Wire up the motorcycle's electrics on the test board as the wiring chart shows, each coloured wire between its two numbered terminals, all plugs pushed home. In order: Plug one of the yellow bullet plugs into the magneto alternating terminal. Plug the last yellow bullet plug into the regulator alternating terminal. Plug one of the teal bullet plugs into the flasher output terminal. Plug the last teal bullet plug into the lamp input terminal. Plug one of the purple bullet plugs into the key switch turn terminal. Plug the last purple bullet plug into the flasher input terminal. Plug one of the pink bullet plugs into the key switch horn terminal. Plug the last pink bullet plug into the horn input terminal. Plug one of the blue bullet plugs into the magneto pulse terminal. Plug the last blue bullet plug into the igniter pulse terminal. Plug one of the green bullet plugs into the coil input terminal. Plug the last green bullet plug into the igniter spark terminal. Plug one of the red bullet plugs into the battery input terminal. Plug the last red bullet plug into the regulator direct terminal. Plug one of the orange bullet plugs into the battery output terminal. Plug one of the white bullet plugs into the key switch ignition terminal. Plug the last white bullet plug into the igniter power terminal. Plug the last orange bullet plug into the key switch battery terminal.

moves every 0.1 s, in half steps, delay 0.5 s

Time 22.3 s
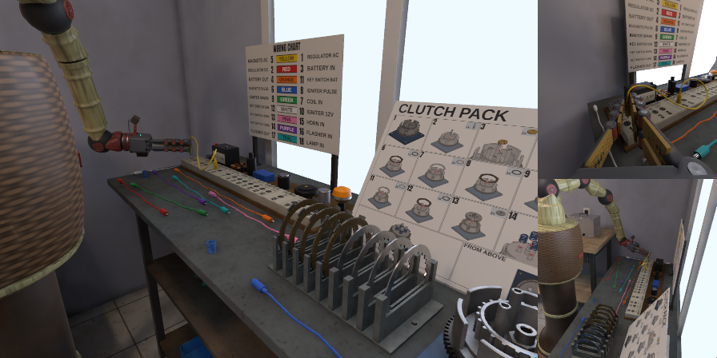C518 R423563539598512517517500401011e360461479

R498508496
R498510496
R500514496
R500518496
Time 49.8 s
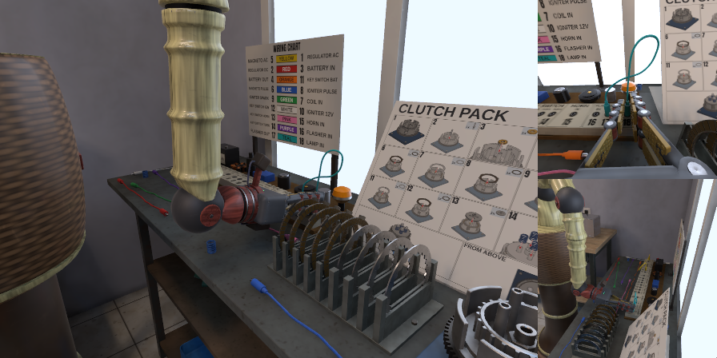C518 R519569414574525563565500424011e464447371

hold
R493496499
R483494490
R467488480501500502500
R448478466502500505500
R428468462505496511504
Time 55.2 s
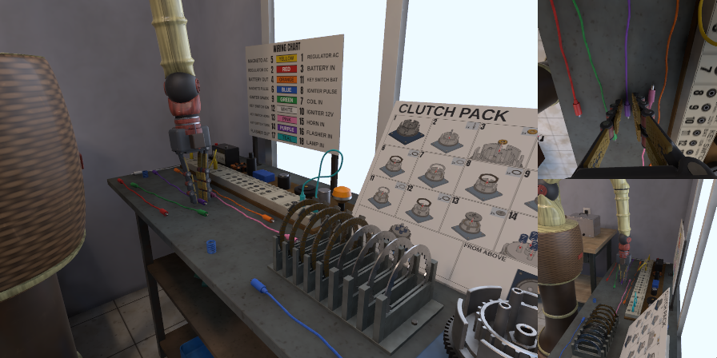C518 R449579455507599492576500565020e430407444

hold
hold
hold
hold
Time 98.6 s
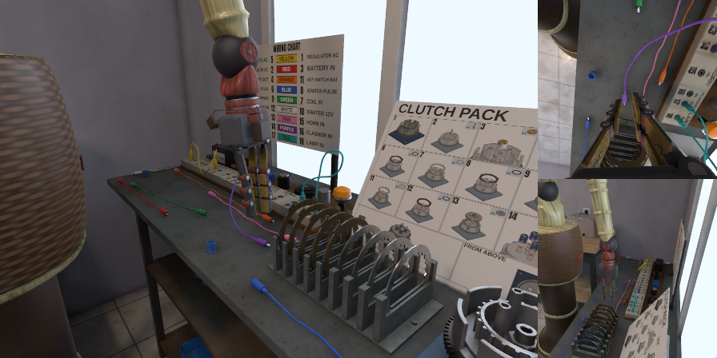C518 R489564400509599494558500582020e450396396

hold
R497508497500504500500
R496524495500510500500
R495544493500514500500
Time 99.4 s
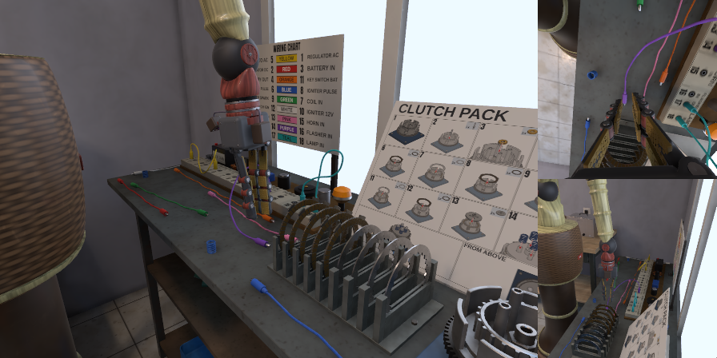C518 R489566399508599494559500581020e451397396

R496510500
hold
hold
hold
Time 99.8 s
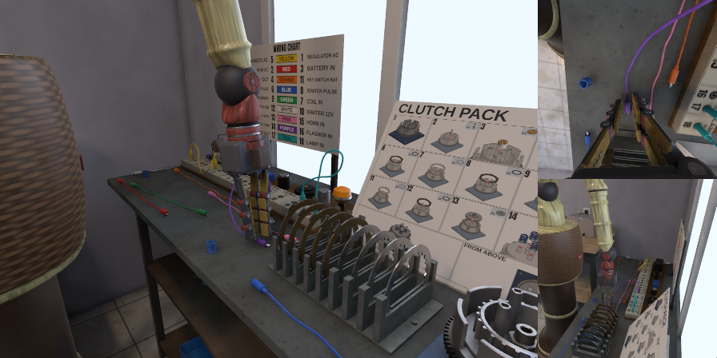C518 R489577398508599493566500575020e452407396

R498500501500500500480
hold
hold
hold
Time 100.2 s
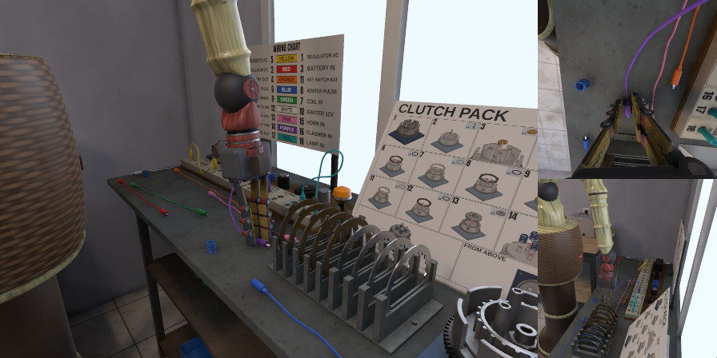C518 R489579398508599493567500575020e452410396

hold
hold
hold
hold
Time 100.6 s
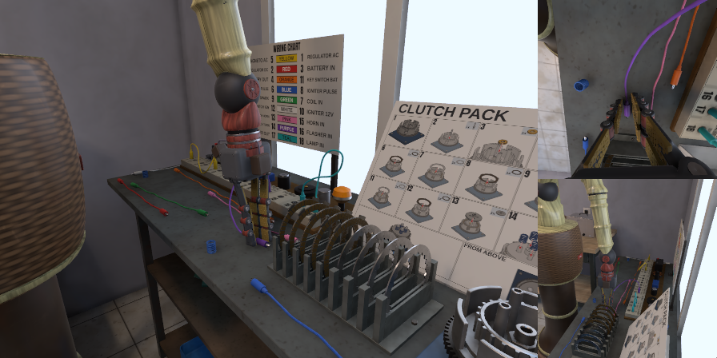C518 R489579399508599493567500575020e452410396

hold
hold
R496484500500502500500
R496468500501504502500
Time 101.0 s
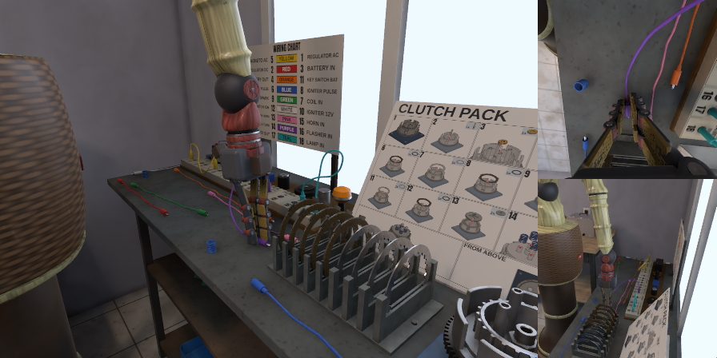C518 R489579399508599493567500575012e452410396

R500446504501514506500
R496434506505528515500
R498436510510538522500
R496446511516542526500
R497454512521546528500
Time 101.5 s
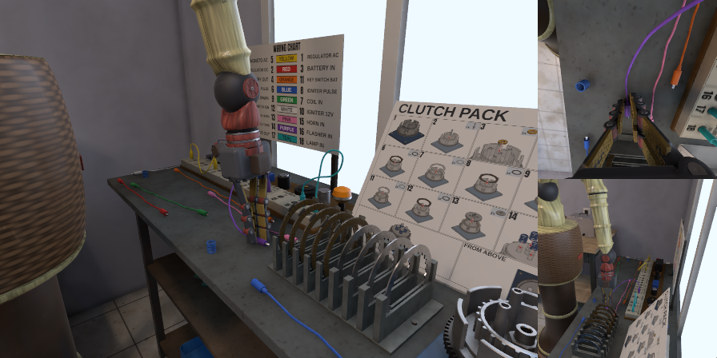C518 R489578399508599493567500574011e452410396

R496458517533554531500
R499464522545562533500
R503468527557564530500
R506472528563564525500
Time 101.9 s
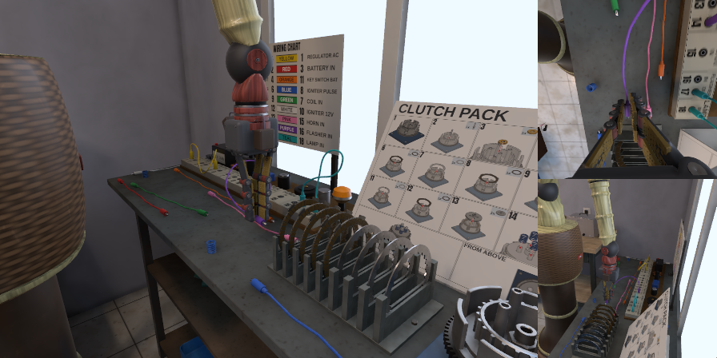C518 R489566400497600497580504559011e456399396

R507476530565562519500
R507480530567562512500
R507482532566564506500
R509484531564566500500
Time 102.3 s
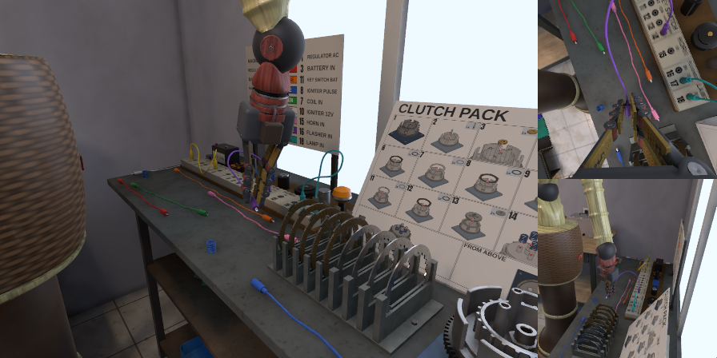C518 R489559404480595524595513527011e459396386

R516486530559566494500
R519490529553568487500
R523496527542570477500
R525502528530570469500
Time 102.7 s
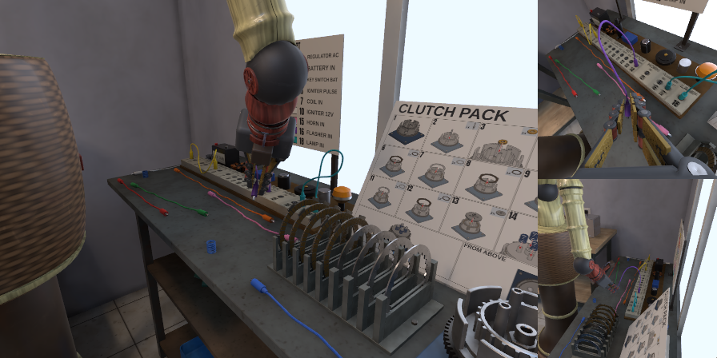C518 R490555410489572569597522492011e461405369

R531510530515566460500
R538520531503560457500
R540528532494546461500
R539532533491532469500
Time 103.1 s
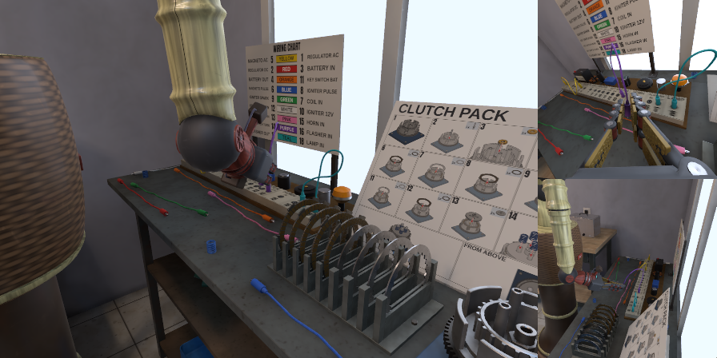C518 R494552416528540587587527459011e460419359

R531528526494518481500
R521524517
R510510507499504498500
R501502502
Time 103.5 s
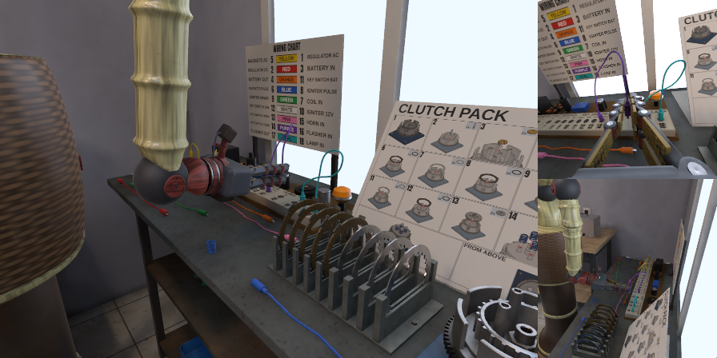C518 R501556423570519569569511428011e457436372

hold
hold
hold
hold
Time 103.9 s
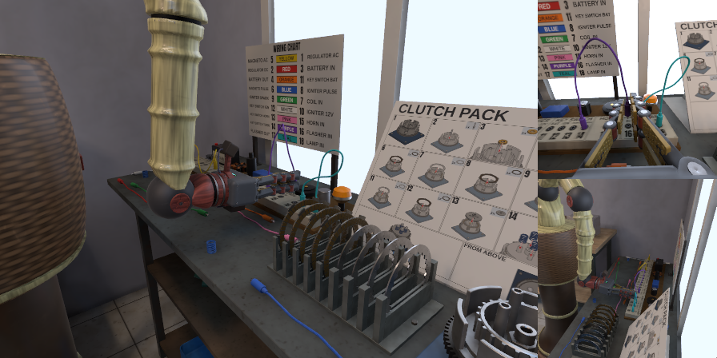C518 R508562427578513561561501421011e457448385

hold
R499496503
hold
R498498501
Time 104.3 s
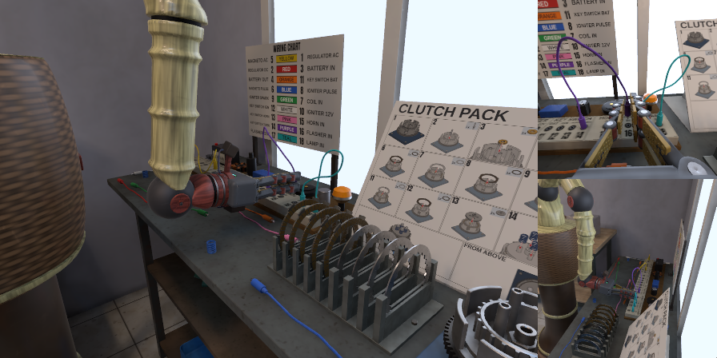C518 R508562428579513560561501420011e457448387

R497498499
hold
hold
R497500499
R497506499
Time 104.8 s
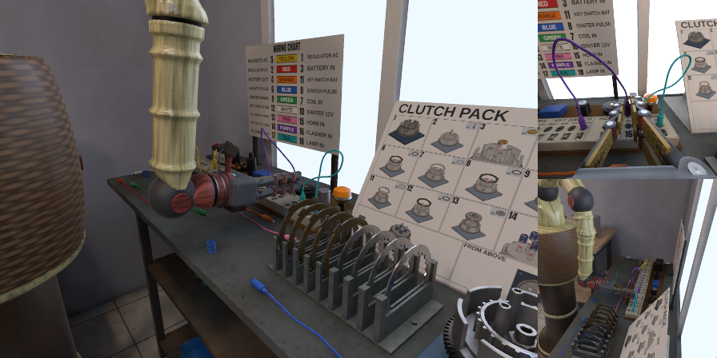C518 R508562428579513560561501420011e457448387

R497510499
R496512500
R496512500
R496508500
R497508499
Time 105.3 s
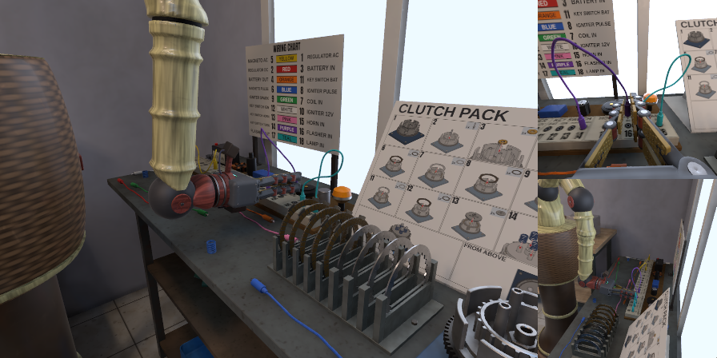C518 R508562428579513560561501420011e457449387

R496510500
R496512500
R493512499
R493514499
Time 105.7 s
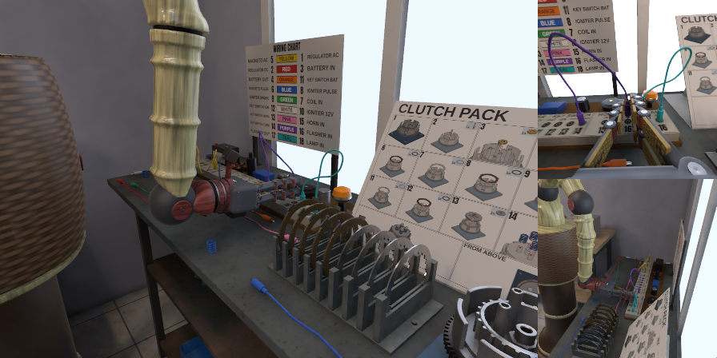C518 R508565428579513560561501420011e457452387

R493518499
R493516499
R493514499
hold
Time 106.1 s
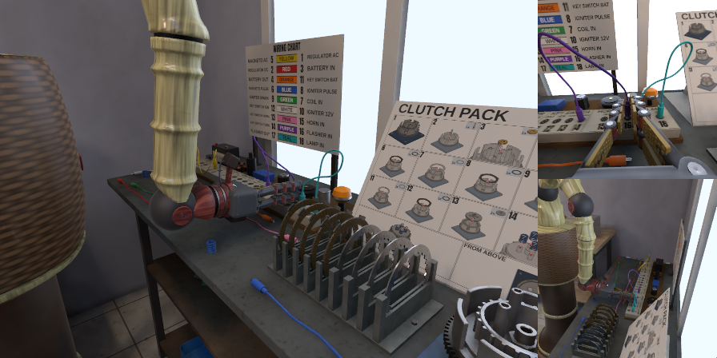C518 R508567428579513560561501420011e457454387

R493508499497500503500
R496504500
R498500501
hold
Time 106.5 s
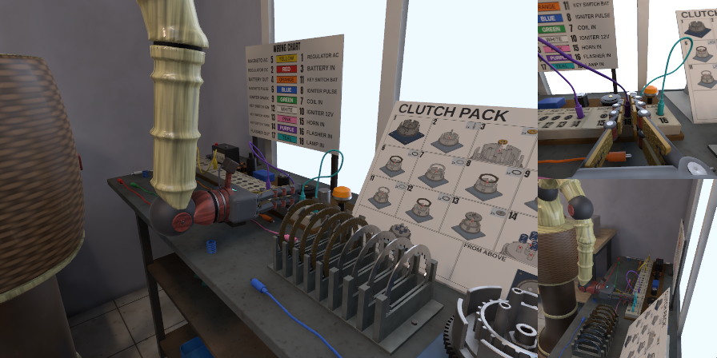C518 R508569427579511560561500420011e457457386

hold
R497496499500500500500
hold
hold
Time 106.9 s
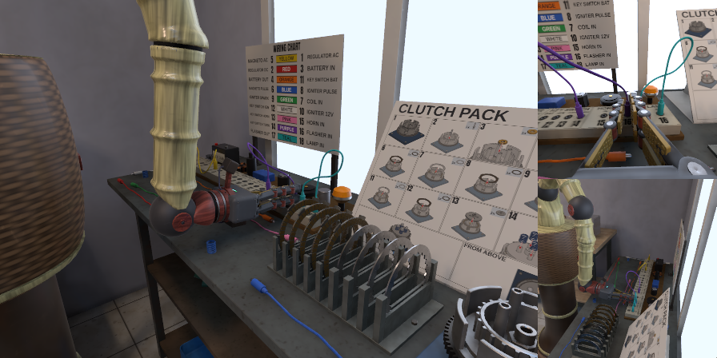C518 R508569427579512560561500420011e457457387

hold
R497496499500500500510
R497496499500500500505
hold
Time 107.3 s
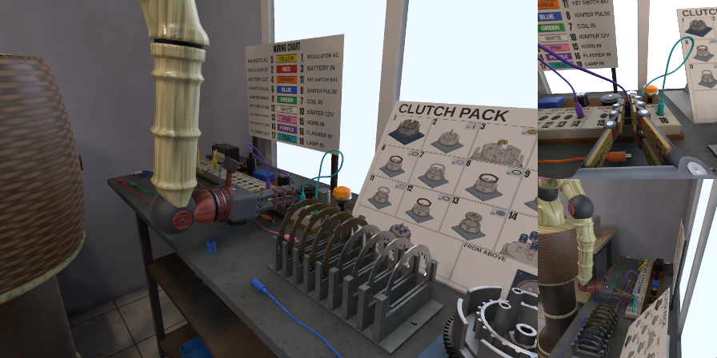C518 R508569428579513560561500421011e457456387

hold
hold
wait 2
R489496494
R476492484
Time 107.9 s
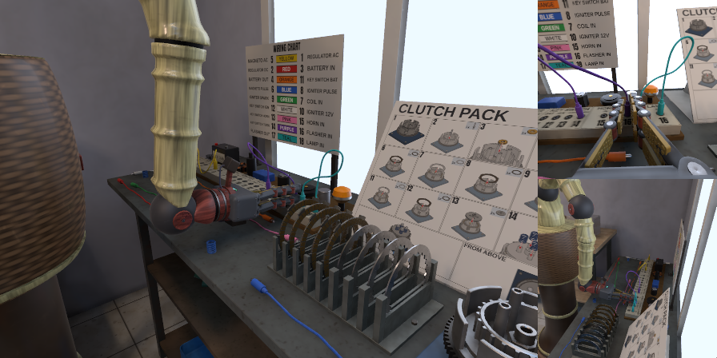C518 R508569427579513560561501421013e457456386

R458484468502498505500
R443474455506492513504
R438466449510482522500
R441462450512470532500
R455462458508454538500
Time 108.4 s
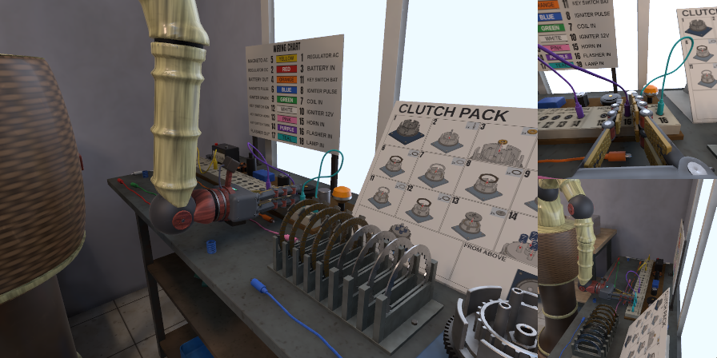C518 R507569427579513560561500421016e457456386

R468466468498440540500
R484468474484430533500
R492472477469426524500
R501476478455428513500
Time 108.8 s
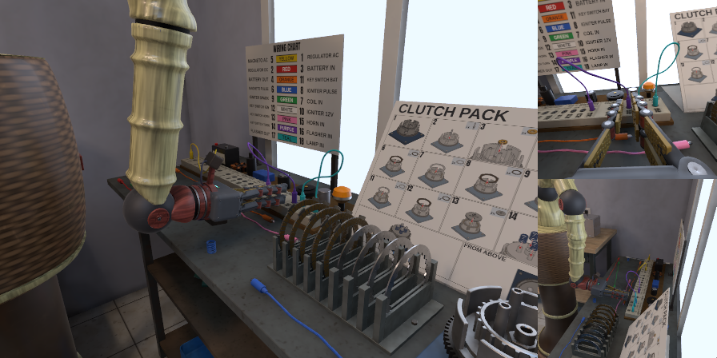C518 R497565419574517565564509424016e457449374

R507480482447430504500
R514482483440432498500
R519486483437434491500
R523488483434436485500
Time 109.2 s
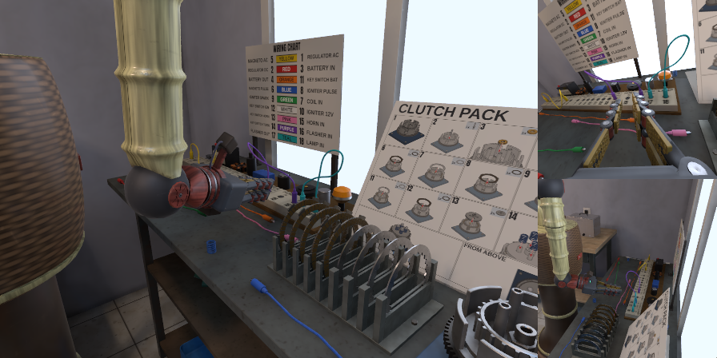C518 R490558412540533586583528451020e458431355

R525492482435438481500
R530494483434440474500
R530502483435440467500
R530512484443442464500
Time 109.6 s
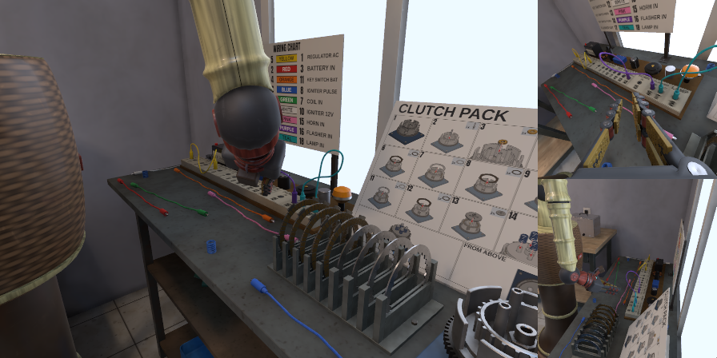C518 R491555408497562578597522486020e461412361

R529524487452446464500
R526536489462450469500
R520548491471458473500
R515550495480468480500
